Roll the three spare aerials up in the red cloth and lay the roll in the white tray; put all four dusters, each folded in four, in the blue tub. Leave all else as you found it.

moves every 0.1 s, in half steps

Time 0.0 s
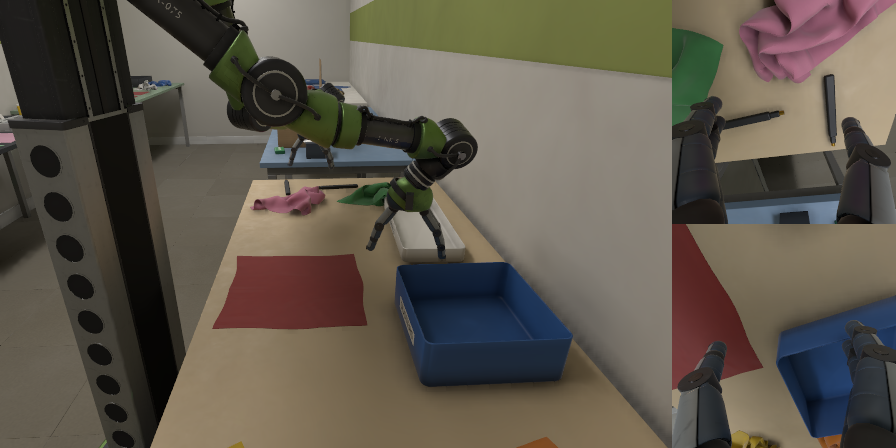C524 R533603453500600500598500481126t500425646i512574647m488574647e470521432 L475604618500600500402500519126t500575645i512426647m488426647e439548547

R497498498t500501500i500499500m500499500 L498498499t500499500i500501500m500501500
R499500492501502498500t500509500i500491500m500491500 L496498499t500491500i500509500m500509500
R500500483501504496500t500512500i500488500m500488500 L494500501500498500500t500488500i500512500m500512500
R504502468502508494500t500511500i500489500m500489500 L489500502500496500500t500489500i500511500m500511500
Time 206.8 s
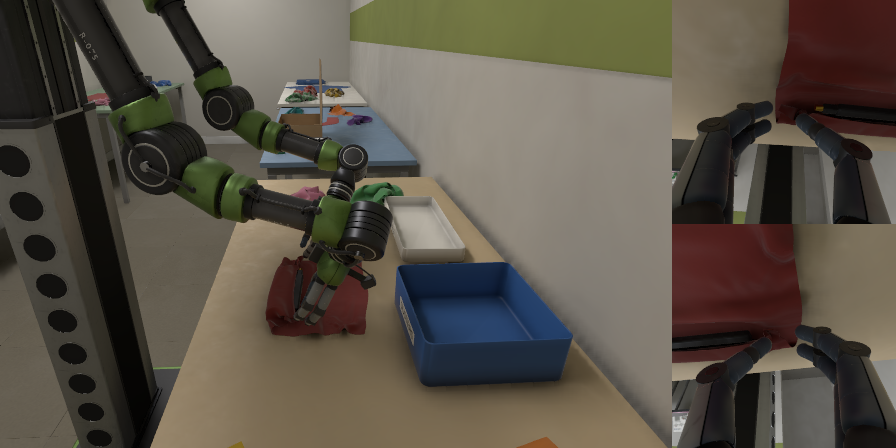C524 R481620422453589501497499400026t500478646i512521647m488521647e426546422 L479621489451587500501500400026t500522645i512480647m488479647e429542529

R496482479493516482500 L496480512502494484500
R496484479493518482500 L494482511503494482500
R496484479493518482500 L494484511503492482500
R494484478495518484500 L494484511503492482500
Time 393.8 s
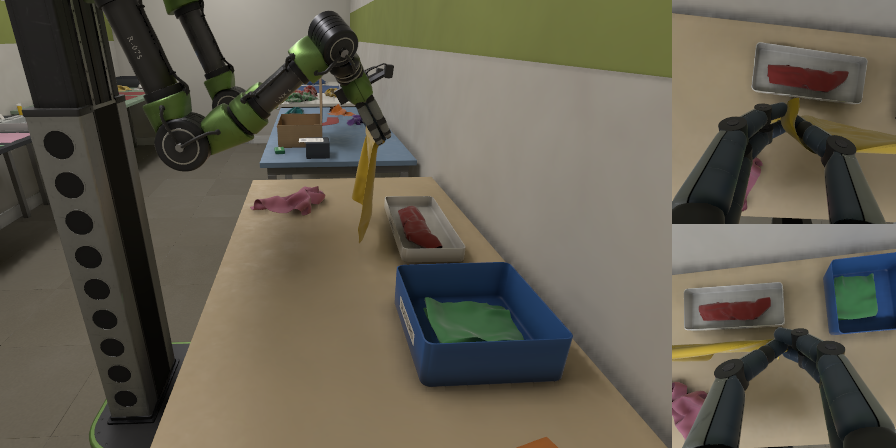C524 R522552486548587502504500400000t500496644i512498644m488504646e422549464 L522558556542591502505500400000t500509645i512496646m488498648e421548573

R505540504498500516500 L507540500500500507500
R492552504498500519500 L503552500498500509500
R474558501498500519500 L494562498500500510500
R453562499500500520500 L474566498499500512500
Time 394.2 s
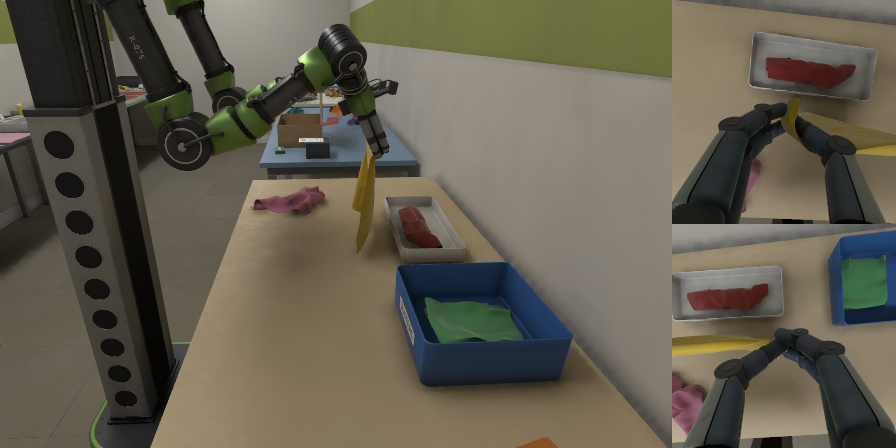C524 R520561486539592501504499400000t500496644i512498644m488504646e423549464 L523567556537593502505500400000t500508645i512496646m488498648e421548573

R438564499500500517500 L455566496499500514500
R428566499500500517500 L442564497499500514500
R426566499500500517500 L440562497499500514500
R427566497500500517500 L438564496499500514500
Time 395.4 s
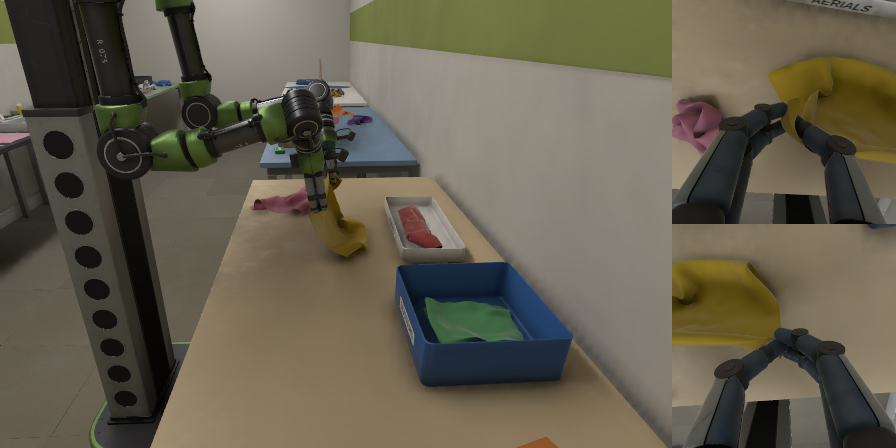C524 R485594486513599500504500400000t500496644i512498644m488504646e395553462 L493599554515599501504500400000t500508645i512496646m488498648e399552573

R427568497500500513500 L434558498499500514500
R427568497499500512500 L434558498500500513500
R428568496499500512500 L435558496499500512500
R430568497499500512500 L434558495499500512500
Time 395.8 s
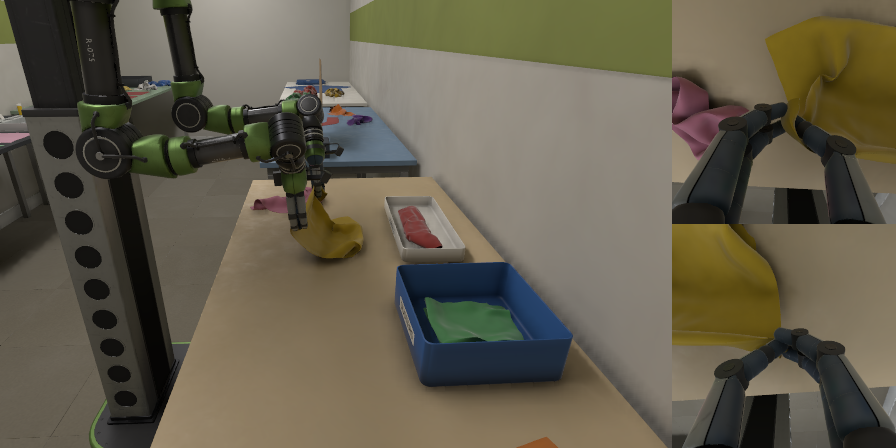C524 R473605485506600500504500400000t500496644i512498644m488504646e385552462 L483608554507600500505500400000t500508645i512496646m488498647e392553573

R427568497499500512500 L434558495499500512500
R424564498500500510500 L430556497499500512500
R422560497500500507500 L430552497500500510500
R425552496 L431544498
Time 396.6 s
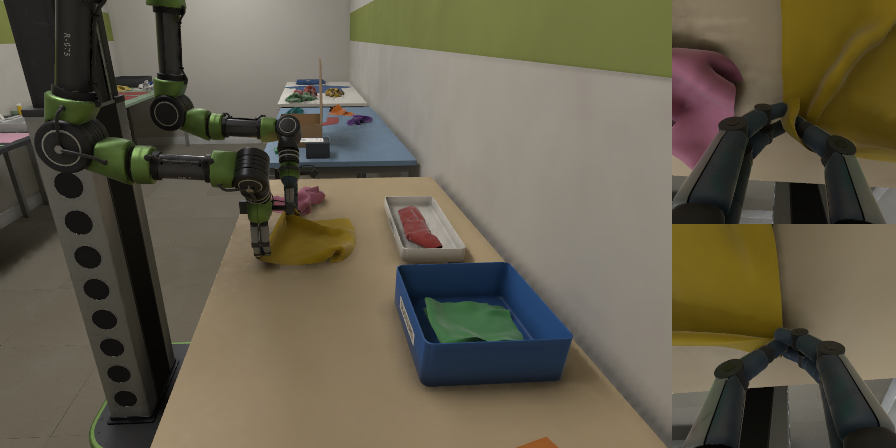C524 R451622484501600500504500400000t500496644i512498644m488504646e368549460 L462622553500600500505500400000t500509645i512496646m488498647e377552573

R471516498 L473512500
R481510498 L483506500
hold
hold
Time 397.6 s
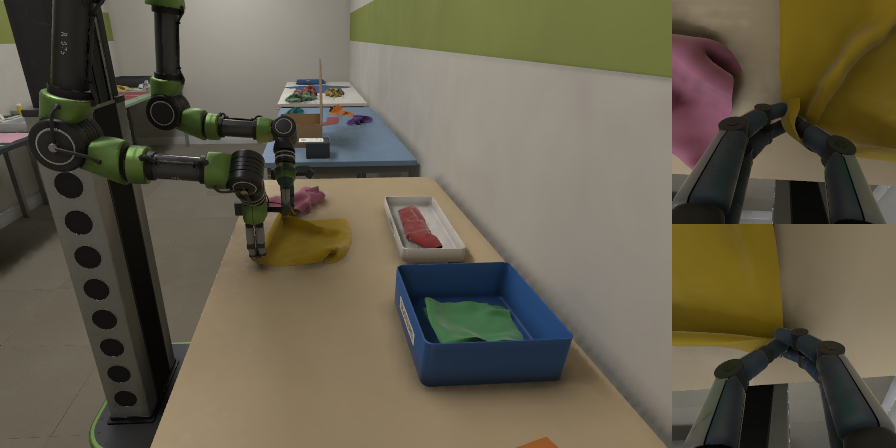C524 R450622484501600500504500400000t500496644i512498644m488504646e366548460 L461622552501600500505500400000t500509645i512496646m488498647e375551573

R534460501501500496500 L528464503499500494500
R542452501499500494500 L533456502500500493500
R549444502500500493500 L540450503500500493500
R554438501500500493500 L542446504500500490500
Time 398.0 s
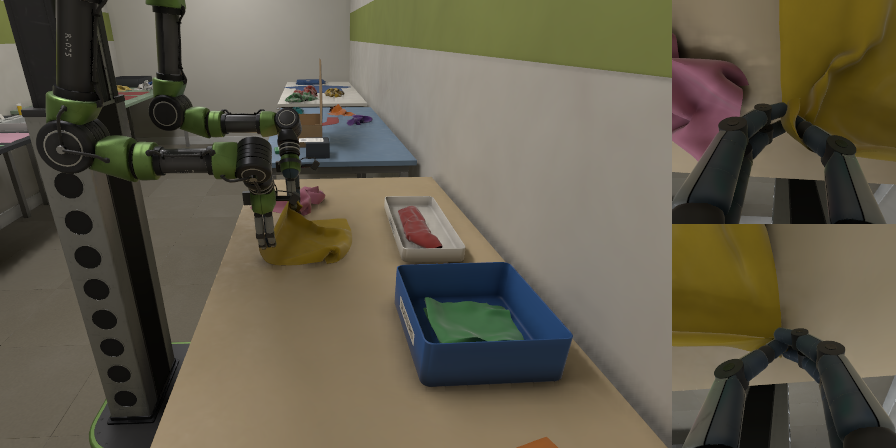C524 R457614485504600500504500400000t500496644i512498644m488504646e370549461 L466616553505600500505500400000t500508645i512496646m488498647e377552573

R556436502500500493500 L542444504500500490500
R556436502500500493500 L542442504500500490500
R556436502499500492500 L545442504500500490500
R558434503500500490500 L545442504500500490500
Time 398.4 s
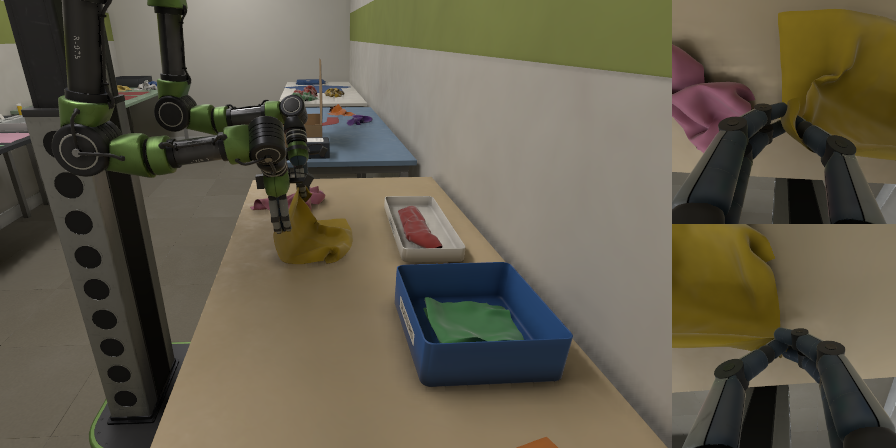C524 R466604485508600500504500400000t500496644i512498644m488504646e376551461 L474606553510599500505500400000t500508645i512496646m488498647e381552573

R556434502500500490500 L545442504500500490500
R556434502502500491500 L545442504502500491500
R556434502502500491500 L543442503502500491500
R556434502500500490500 L543444503500500490500
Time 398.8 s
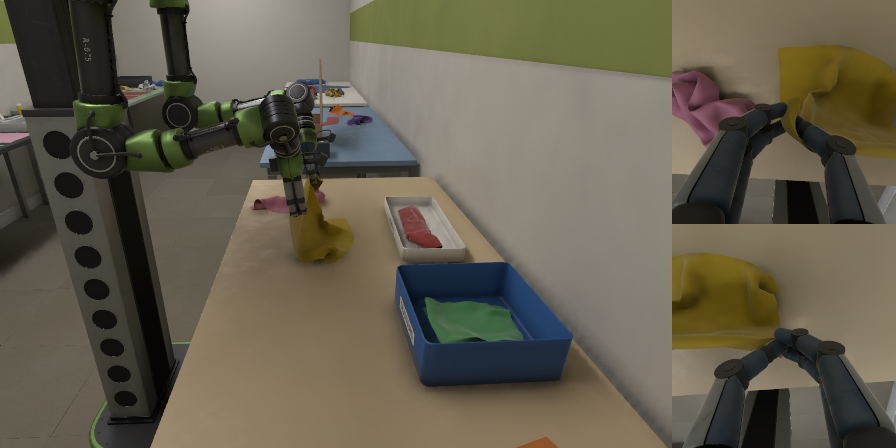C524 R476593485513599501504500400000t500496643i512498644m488504646e384552462 L482597554515599501505500400000t500508645i512496646m488498647e386553573

R556434502498500489500 L543444503500502490500
R556434502500500487500 L545442504500500490500
R556436502500500487500 L545442504500500490500
R556436502501500486500 L546442502500500490500
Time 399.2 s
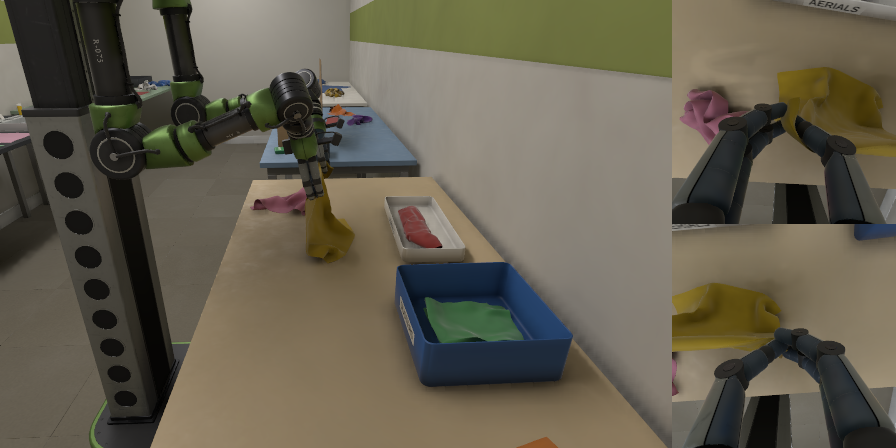C524 R486583486520598500504500400000t500496643i512498644m488504646e393553462 L489588554521598501505500400000t500508645i512496646m488498648e393553573

R556434502501500486500 L546444502500500490500
R554434501500500487500 L546444502500500490500
R554434501500500487500 L545444504500500490500
R556436502500500487500 L546446502500500490500
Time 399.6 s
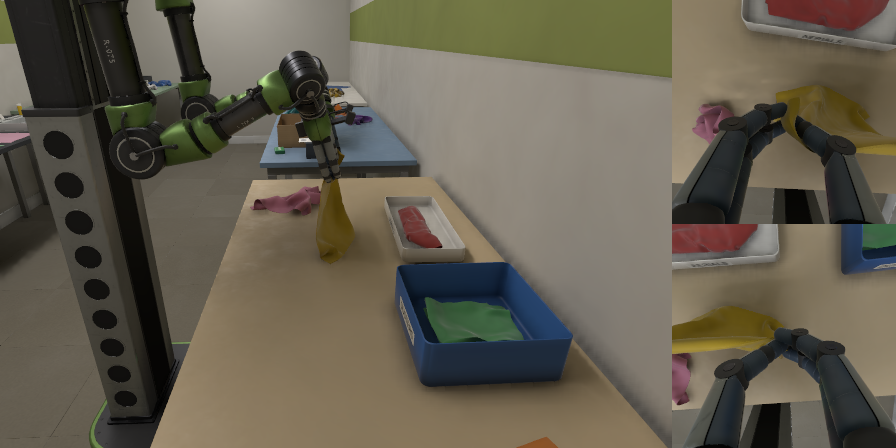C524 R495572486527596501504499400000t500496643i512498644m488504646e402552463 L497579555526597501505500400000t500508645i512496646m488498648e400552573

R558438503501500488500 L550448503500500490500
R560440503501500488500 L553452503500500490500
R565446504501500488500 L558458503502502491500
R570452503501500488500 L560462503502502491500
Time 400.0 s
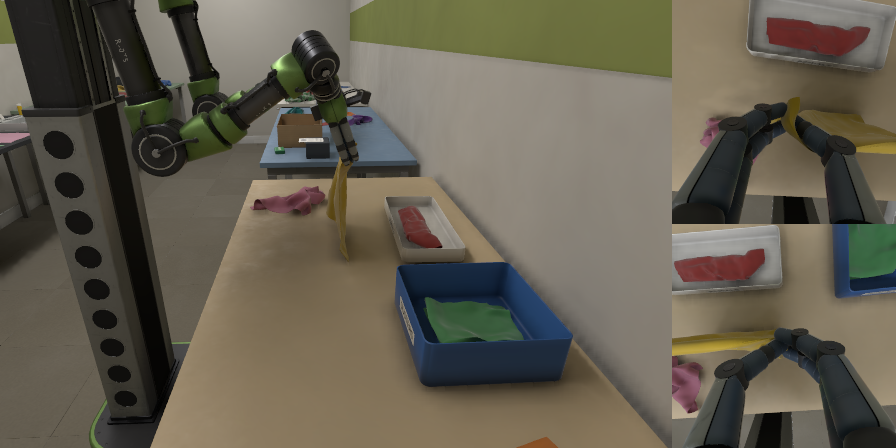C524 R506562487533594501504500400000t500496643i512498644m488504646e412551464 L506571555531595501505500400000t500508645i512496646m488498648e408551573

R573456503500500490500 L562466504500500493500
R574462501500500490500 L562466504500500493500
R570466503500500490500 L558470503499500494500
R563470503 L553472503499500494500
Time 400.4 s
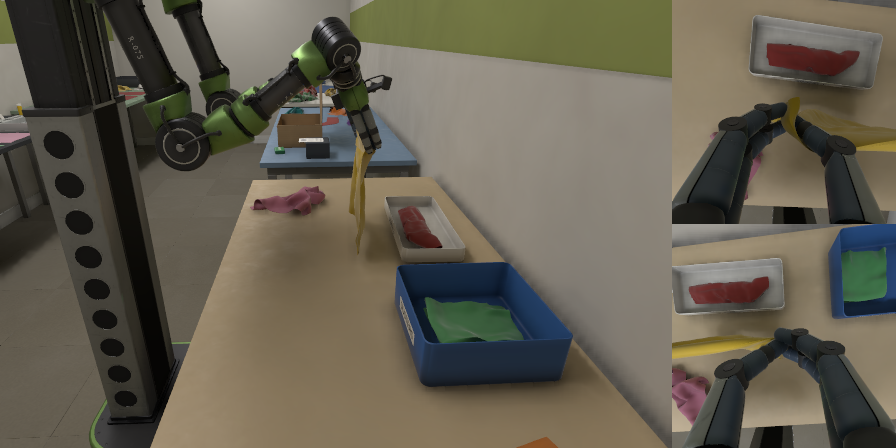C524 R518556487538592501504500400000t500496643i512498644m488504646e423548464 L517566556535594501504500400000t500508645i512496646m488498648e418549573

R553474503500500493500 L543476503499500494500
R544478501 L536480502
R533482500499500494500 L526486502
R523486500 L519488502500500497500
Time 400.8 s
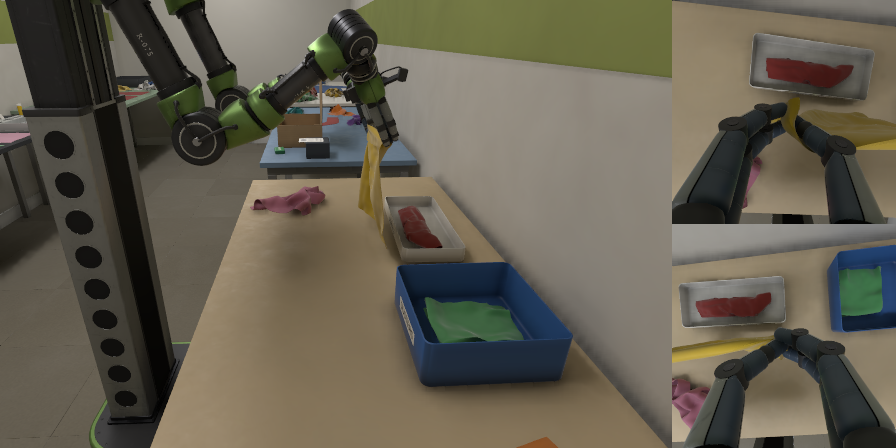C524 R527553488541591501504500400000t500496643i512498644m488504646e430546465 L524562556537593501504500400000t500508645i512496646m488498648e424547573

R513490500 L512492501
hold
hold
hold
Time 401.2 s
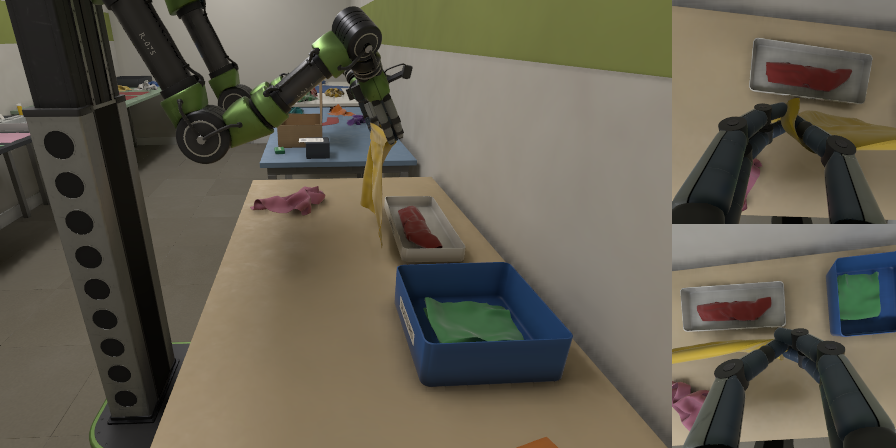C524 R529551488542591501504499400000t500496643i512498644m488504646e432545465 L526561556537593501505499400000t500508645i512496646m488498648e425546573

hold
hold
hold
hold
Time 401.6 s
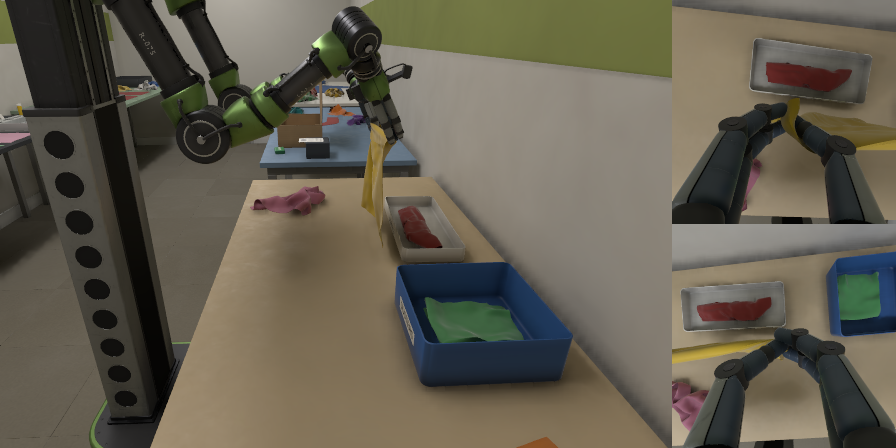C524 R529551488542591501504499400000t500496643i512498644m488504646e432545465 L526561556537593501505499400000t500508645i512496646m488498648e425546573

hold
hold
hold
hold
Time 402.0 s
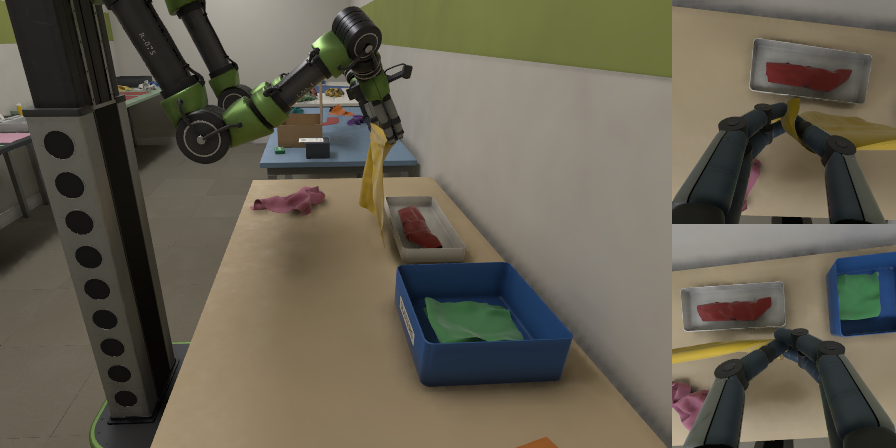C524 R529551488542591501504500400000t500496643i512498644m488504646e432545465 L526561556537593501505499400000t500508645i512496646m488498648e425546573

hold
hold
hold
hold
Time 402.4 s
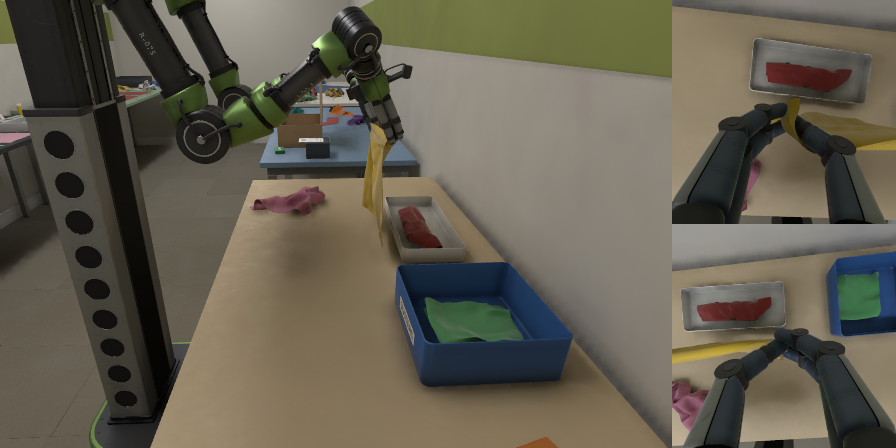C524 R529551488542591501504500400000t500496643i512498644m488504646e432545465 L526562556537593501505499400000t500508645i512496646m488498648e425546573

hold
hold
hold
hold
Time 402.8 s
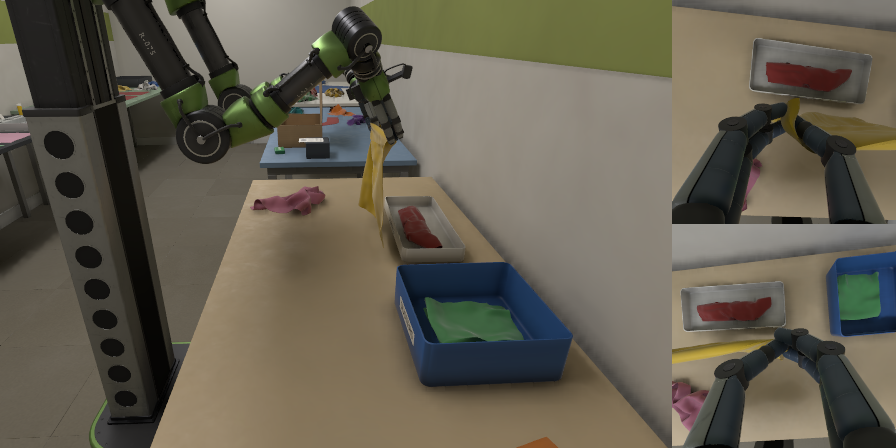C524 R529551488542591501504500400000t500496643i512498644m488504646e432545465 L526562556537593501505499400000t500508645i512496646m488498648e425546573

hold
hold
hold
hold
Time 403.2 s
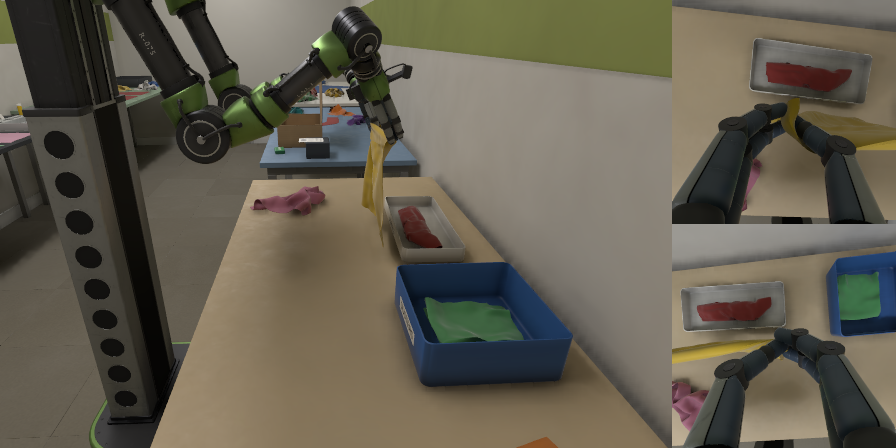C524 R529551488542591501504500400000t500496643i512498644m488504646e432545465 L526562556537593501505499400000t500508645i512496646m488498648e425546573

hold
hold
hold
hold
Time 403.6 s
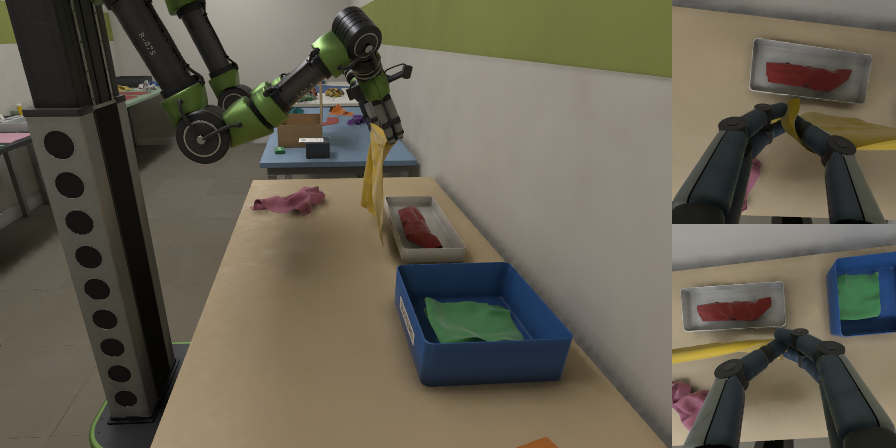C524 R529551488542591501504500400000t500496643i512498644m488504646e432545465 L526561556537593501505499400000t500508645i512496646m488498648e425546573

hold
hold
hold
hold
hold
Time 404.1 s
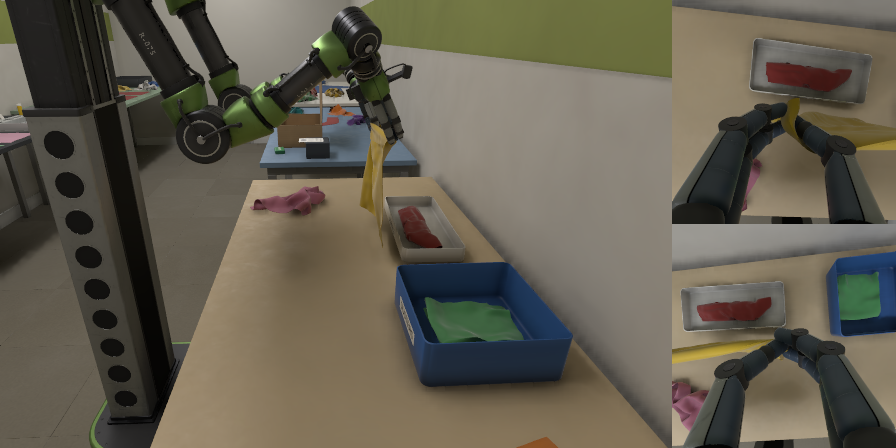C524 R529551488542591501504500400000t500496643i512498644m488504646e432545465 L526562556537593501505499400000t500508645i512496646m488498648e425546573

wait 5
R493506500 L496506499
R488516499502500501500 L493516500502500501500
R481530498500500503500 L490528497500500503500
R474538498501500506500 L487538498500500503500
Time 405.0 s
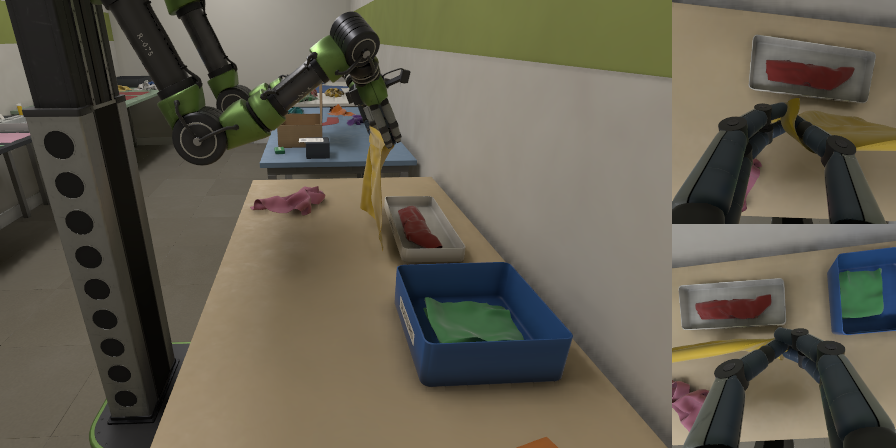C524 R527555488541591502504500400000t500496643i512498644m488504646e430546465 L525565556537593502505500400000t500508645i512496646m488498648e424547573

R458544499498500509500 L481548496499500504500
R442546497499500512500 L471556496500500507500
R427548497499500512500 L455554496500500510500
R418546496499500514500 L441550495500500510500
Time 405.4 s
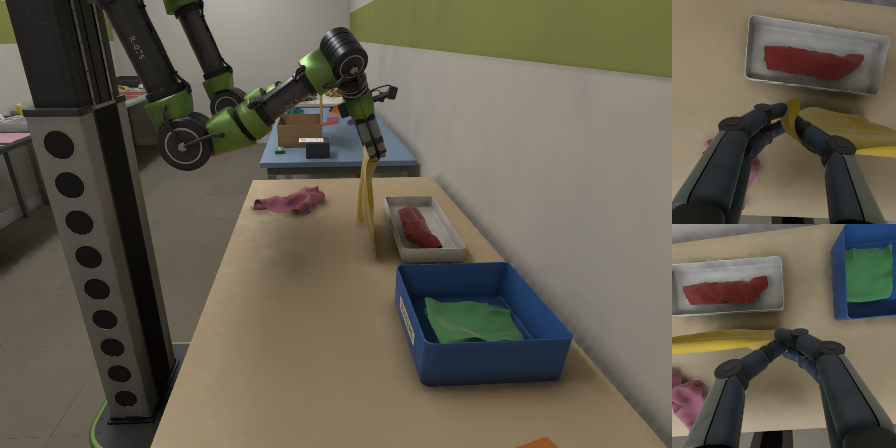C524 R518563487536593501504500400000t500496643i512498644m488504646e423549464 L520573555533595501505500400000t500508645i512496646m488498648e420548573

R412546497499500514500 L428544496499502512500
R412548497499500514500 L425542496499502512500
R415554496499500514500 L425542496499500512500
R420558497499500514500 L427546497500500513500
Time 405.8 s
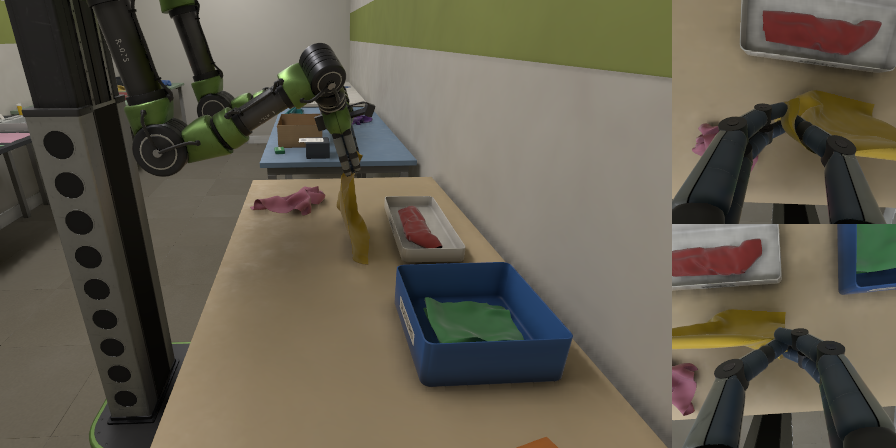C524 R504571487528596501504500400000t500496643i512498644m488504646e411551463 L508581555526596501504500400000t500508645i512496646m488498648e411551573

R424564498500500513500 L430550497500500513500
R427566497500500513500 L432554497500500513500
R428568496500500513500 L432556497499500512500
R428568496499500512500 L434556498499500512500
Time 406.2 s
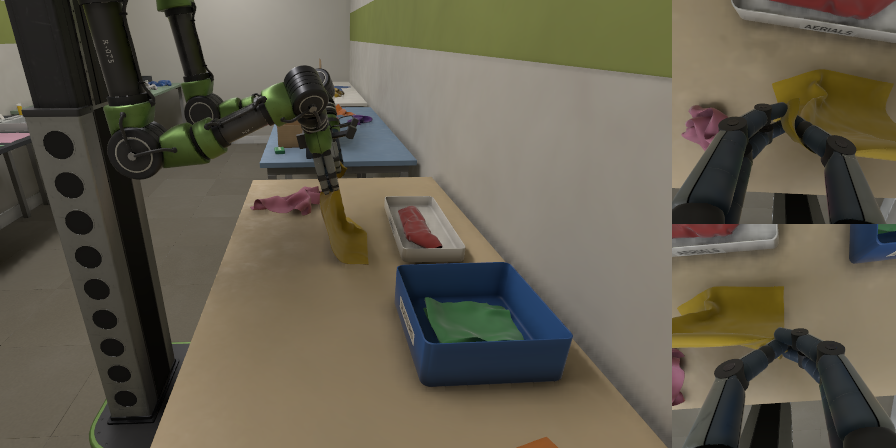C524 R492582486521598501504500400000t500496643i512498644m488504646e400553463 L497590554520598501504500400000t500508645i512496646m488498648e401552573

R427570497499500512500 L434556498499500512500
R427570497499500512500 L434558498499500512500
R427568497500500513500 L435558496499500512500
R427568497500500513500 L435558496499500512500
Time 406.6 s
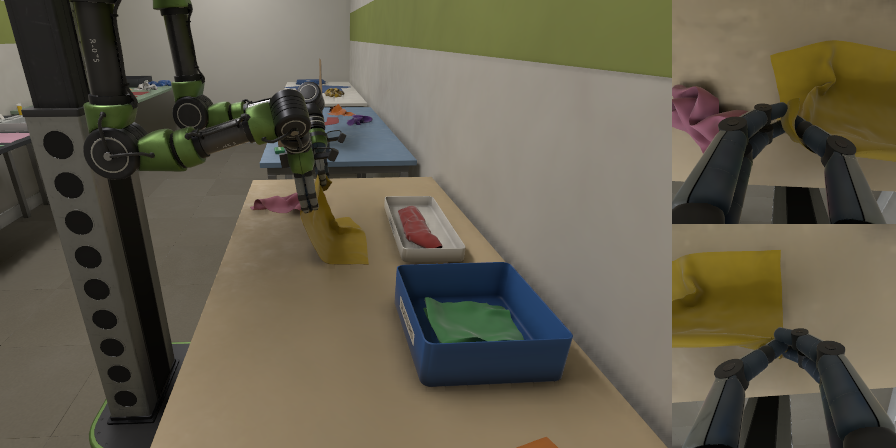C524 R480594486514599500504500400000t500496643i512498644m488504646e389552462 L486600554513599500505500400000t500508645i512496647m488498648e393553573

R425568496500500513500 L435556496499500512500
R425570496499500512500 L434556498499500512500
R426568495499500512500 L434556498500500510500
R425568496500500510500 L432556497500500510500
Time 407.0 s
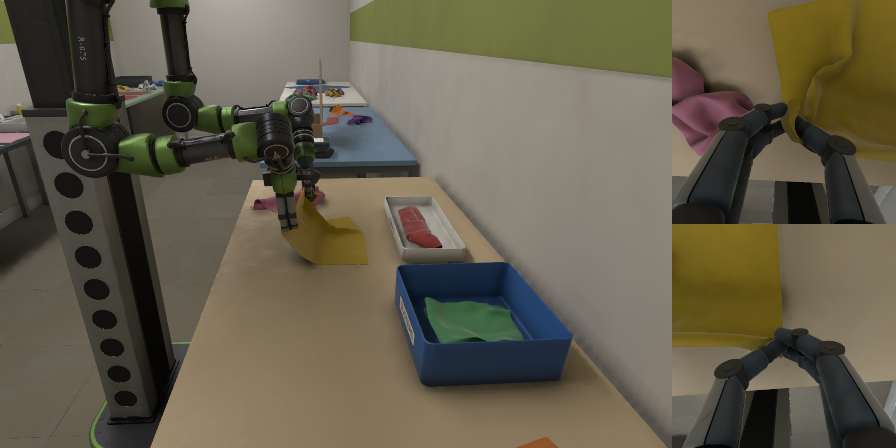C524 R468605485507600500504500400000t500496643i512498644m488504646e379551461 L476609553507600500505500400000t500508645i512496647m488498647e386553573

R425566496498500509500 L430554497501500508500
R425566496500500507500 L432552497500500507500
R430560497500500507500 L434548498500500507500
R437554497 L441542498
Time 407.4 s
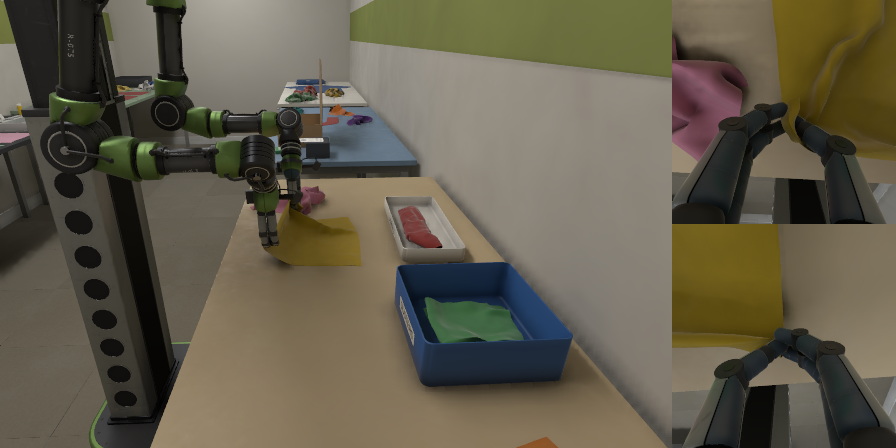C524 R456616485503600500504500400000t500496643i512498644m488504646e371549461 L465618553502600500505500400000t500508645i512496647m488498647e378552573

R447546497499500504500 L450536497499500504500
R454540498499500504500 L458530499
R464530498 L468522499
R472522497 L476516499500500503500
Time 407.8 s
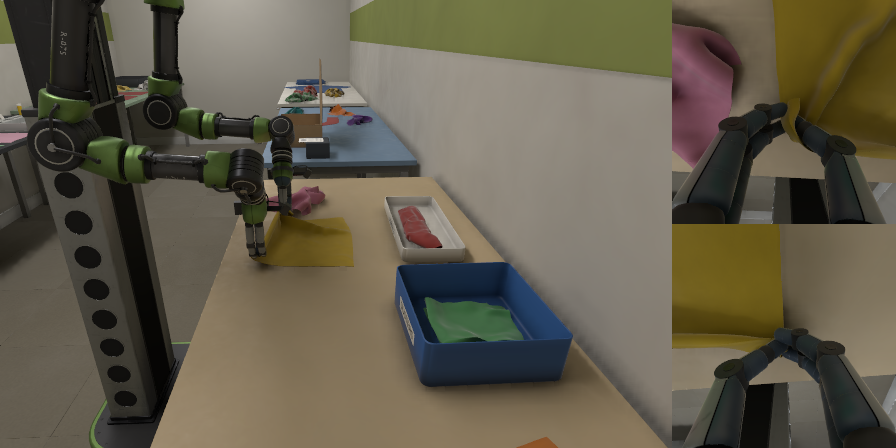C524 R449622484501600500504500400000t500496643i512498644m488504646e365548460 L458623552501600500505500400000t500508645i512496646m488498647e372551574

R484512498 L486510499
hold
hold
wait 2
R498500499t500520488i500487492m500483491 Lt500475485i500519490m500520488
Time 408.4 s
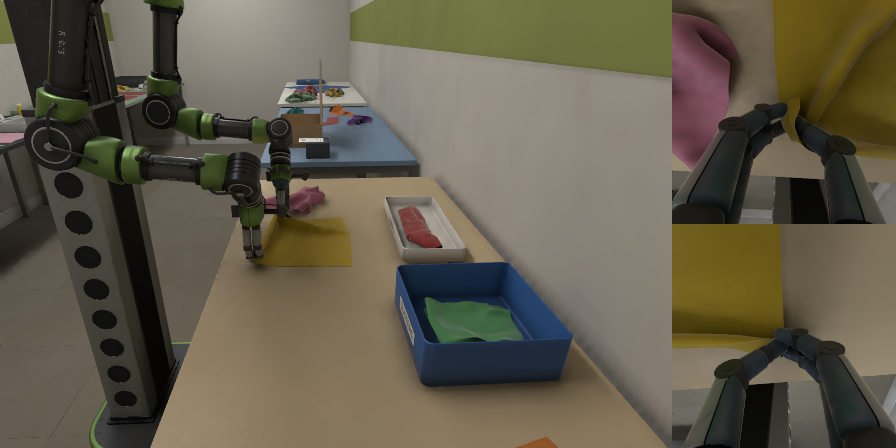C524 R447623484501600500504500400000t500496643i512498644m488504646e364547460 L457624552500600500505500400000t500509645i512496647m488498647e372551574

Rt500506495i500501498m500496496 Lt500489493i500505495m500505494
Rt500489501i500516501m500511500 Lt500506499i500490499m500488499
Rt500483502i500516502m500516501 Lt500513500i500484500m500483499
Rt500481503i500518502m500517501 Lt500515502i500483502m500482501
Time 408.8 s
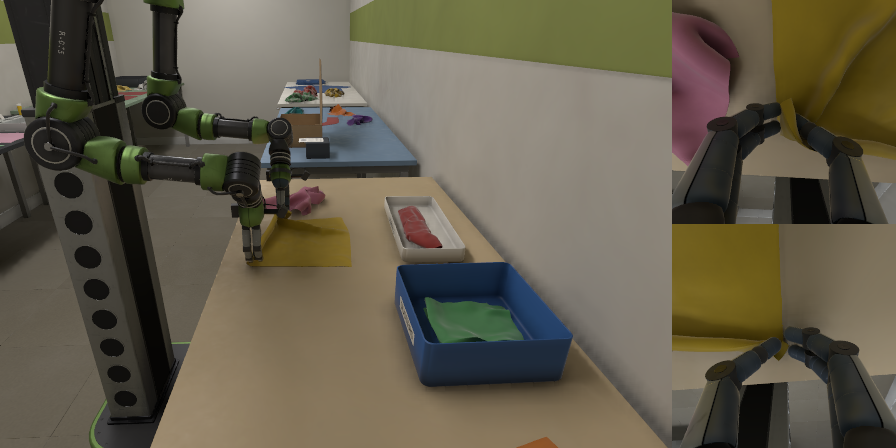C524 R447623484501600500504500400011t500485644i512511645m488514646e364547460 L457624552500600500505500400012t500516645i512486646m488487646e372551574

Rt500489502i500511502m500510501 Lt500510502i500489502m500488501
Rt500497501m500504501 Lt500503501i500496501m500496501
Rm500500501
Rt500501500m500499500 Li500501500m500501500
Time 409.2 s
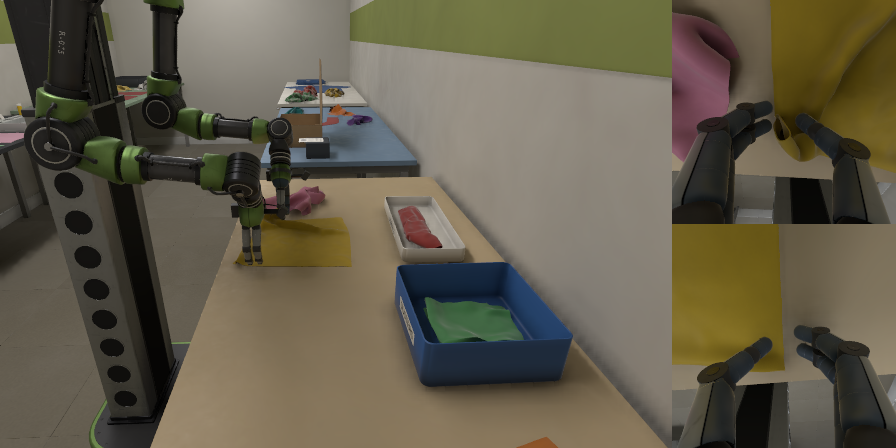C524 R447623484501600500504500400024t500478646i512519647m488521647e364547460 L457624552500600500505500400025t500521646i512479647m488480647e372551574

hold
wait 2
R497488500 L497490500
R499474502 L496478499
R509458502 L500462500
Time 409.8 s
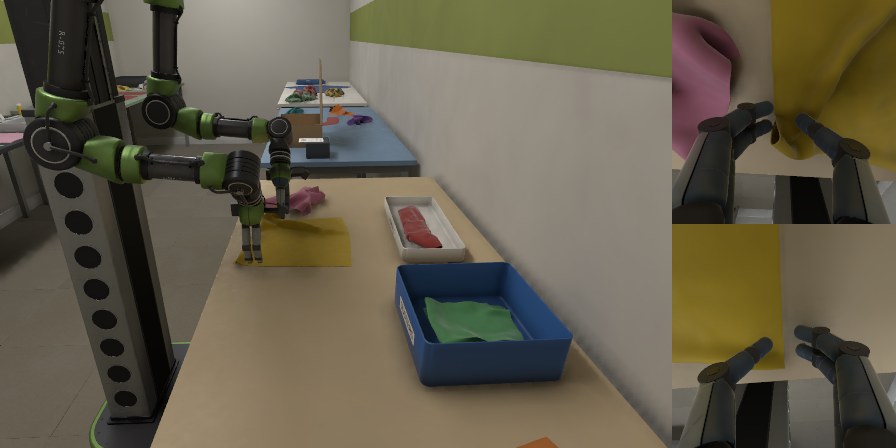C524 R447622484501600500504500400024t500479646i512519647m488520647e364547460 L457622552500600500505500400025t500521646i512480647m488480647e371551574

R523448502 L507452500
R551442506 L532450501
R576444509 L556452502
R603456513 L579454505
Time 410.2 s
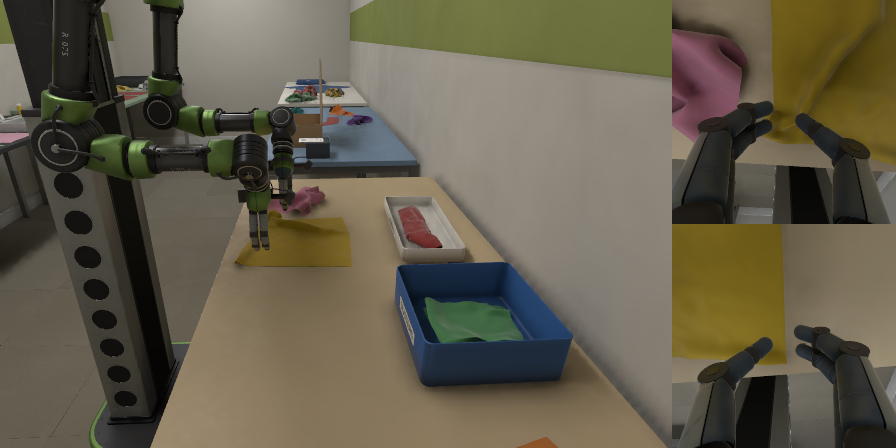C524 R454613485501600500504500400024t500479646i512519647m488520647e369549460 L460615552500600500505500400025t500521646i512480647m488480647e374551573

R619472515500502503500 L592460504500498500500
R626490515 L601476506500494500500
R631504516500504500500 L604496505500490500500
R631514516500506500500 L604512505500486500500
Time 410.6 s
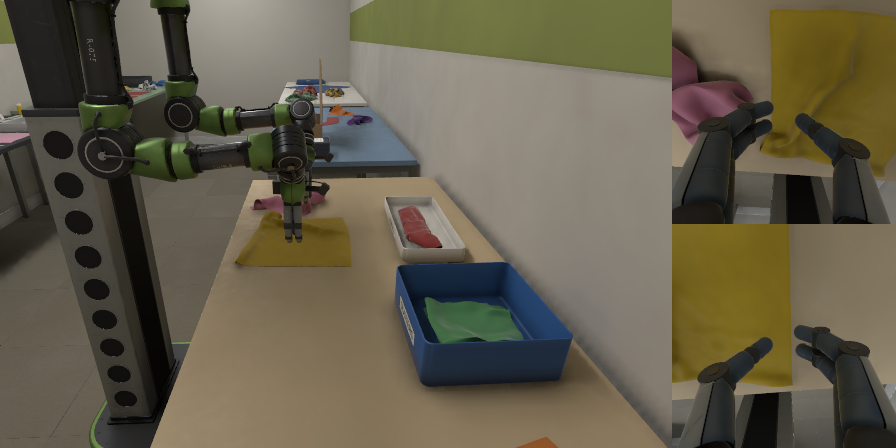C524 R474611487500600500503500400024t500479646i512519647m488520647e389552462 L477610553500600500507500400025t500521646i512480647m488480647e389553573

R629516515 L602520504500486500500
R618520513501506498500 L591528506500486497500
R604524511 L576534505500488497500
R577536508 L555542504
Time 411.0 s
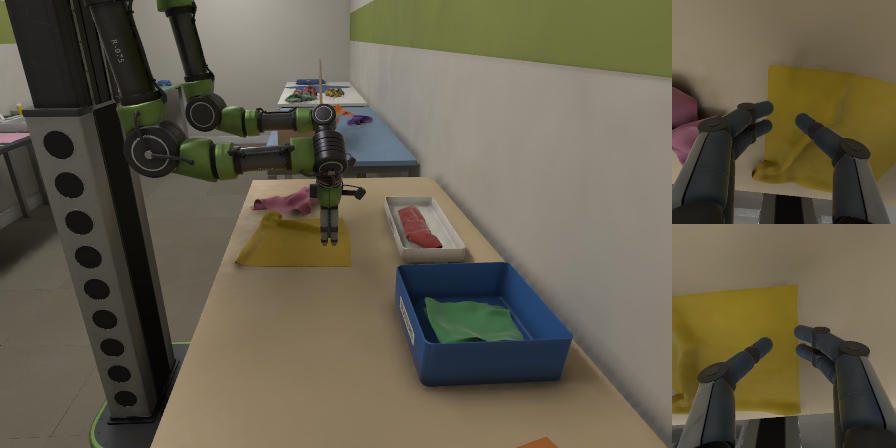C524 R494614490499600500500500400024t500479646i512519647m488520647e409552464 L492615554500600500515500401025t500521646i512480647m488480647e403552573

R552544504 L537544500
R530544500 L523538500
R517536500 L513530500
R510522500 L506518499
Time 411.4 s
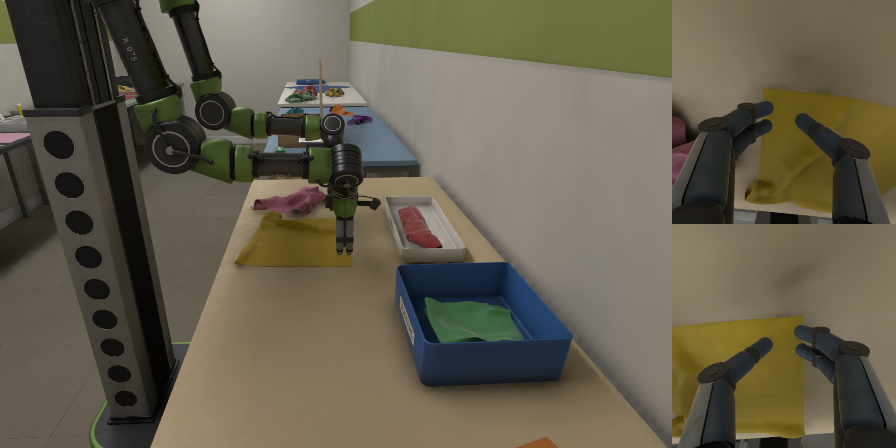C524 R502621490500600500499500400024t500479646i512519647m488520647e417550464 L498622554500600500517500401025t500521646i512480647m488480647e409551573

L502508501500500500500
hold
hold
hold
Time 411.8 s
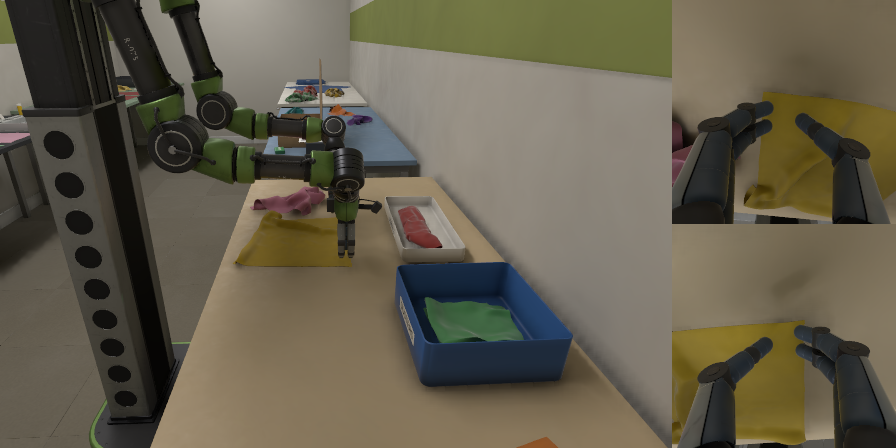C524 R502623490500600500499500400024t500479646i512519647m488520647e418550465 L498623554500600500517500401025t500521646i512480647m488480647e410551573

R496508499 L498508499
R496518499 L500518500
R494524498 L500524500
R496524499 L500524503
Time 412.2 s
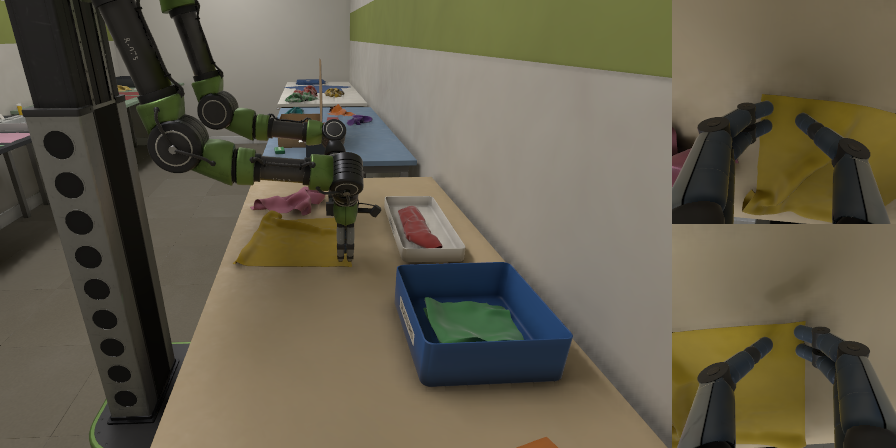C524 R502626490500600500499500400024t500479646i512519647m488520647e418550465 L498626554500600500517500401025t500521646i512480647m488480647e411551573

R497516498 L500516503
hold
hold
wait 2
R497500500 L498502499
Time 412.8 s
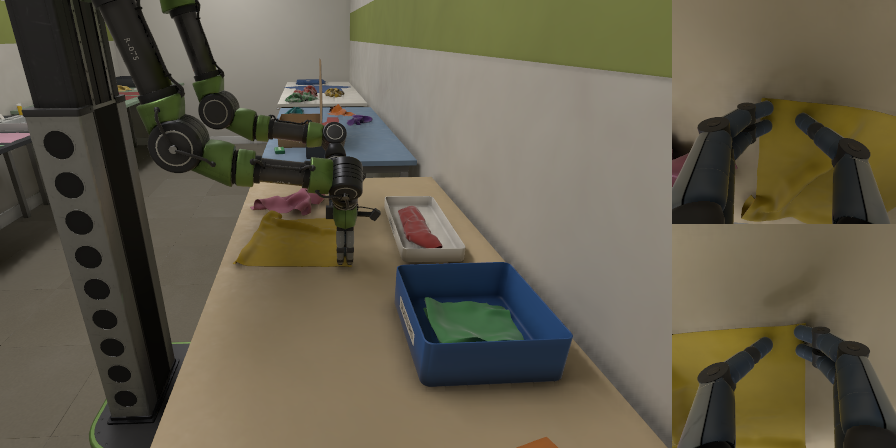C524 R502627490500600500499500400024t500479646i512519647m488520647e418550464 L499627555500600500517500401025t500521646i512480647m488480647e412550573

R497502500
R497504500 L498504499
R500504500 L497504500
R500504500 L497506500
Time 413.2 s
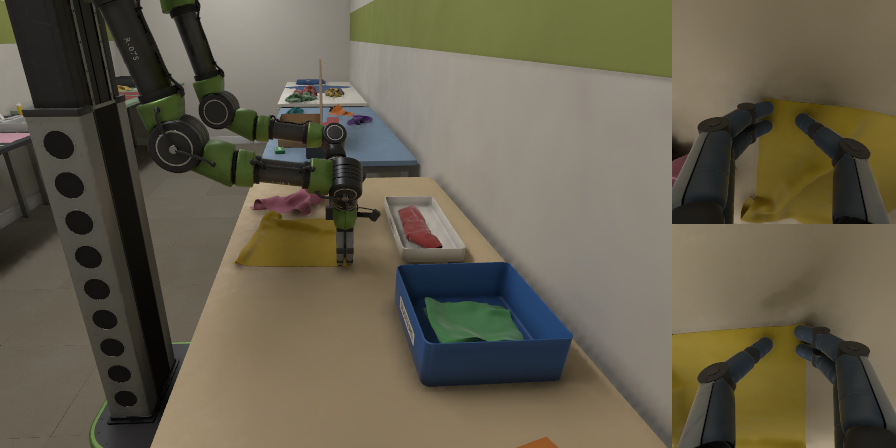C524 R502628490500600500499500400024t500479646i512519647m488520646e418550465 L499628555500600500517500401024t500521646i512480647m488480647e412550573

R500506500i500501500
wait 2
Lt500500499
R497504500 Li500499500
Rm500501501 Lm500499500
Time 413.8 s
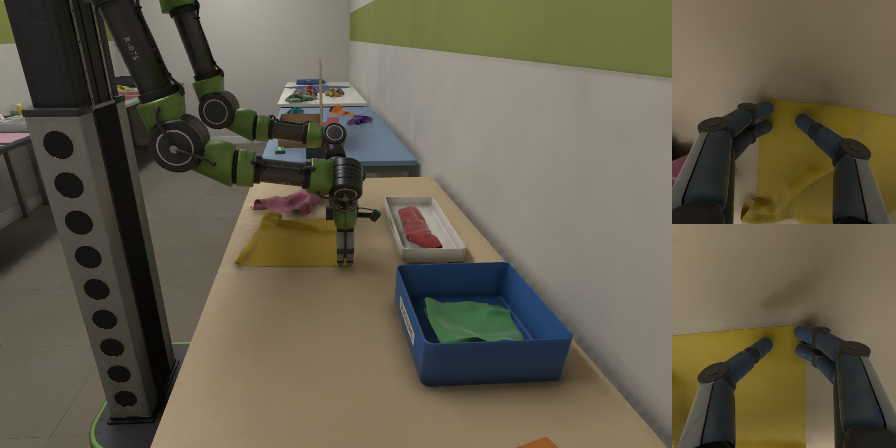C524 R502628490500600500499500400023t500479646i512519646m488520646e419550465 L499628555500600500517500401024t500521645i512480646m488480646e412550573

Ri500502501
Rt500505500i500496501m500496501 Lt500496500i500504500m500504500
R498504503 L498504496
R498504506t500505500i500495500m500495500 L499504494
R497504508t500506500i500495500m500495500 L499504492t500496501i500504501m500504501
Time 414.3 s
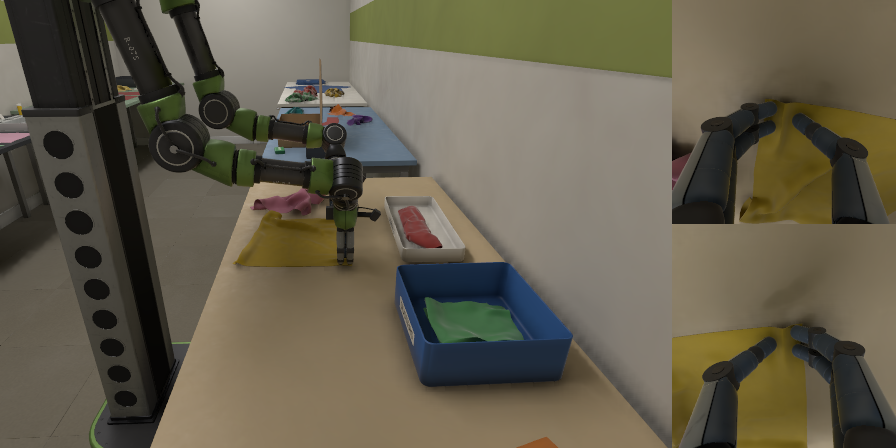C524 R502628490500600500499500400014t500484646i512515647m488515646e419550465 L499628554500600500517500401016t500517645i512484646m488484646e412550573

R497504508t500506500i500495500m500495500 L499504492t500496501i500504501
R497504508t500506500i500495500m500496500 L497504490t500496501m500504501
R497504508t500506499i500495500m500496500 L497504490t500495500i500505500m500504500
R497504508t500506499i500495500m500496500 Lt500494500i500505500m500505500
